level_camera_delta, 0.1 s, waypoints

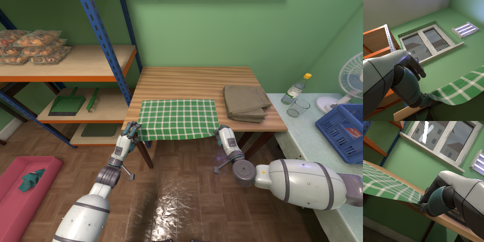R 194 596 388, -10 71 69, -3 -70 71, 0, tips 20 52 153, 30 63 155, 5 61 154. L -236 585 395, 29 31 91, -11 95 -29, 55, tips 21 -18 153, 29 -93 155, 6 -93 155. Base. Head 0 52. Camera 1386, 0 78 62, 100 0 0

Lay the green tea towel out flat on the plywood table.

R500500500500500500500t506537482i497473488m502490494 L501503498501500500492t500496500i500505500m500505500 B500500500 E495498
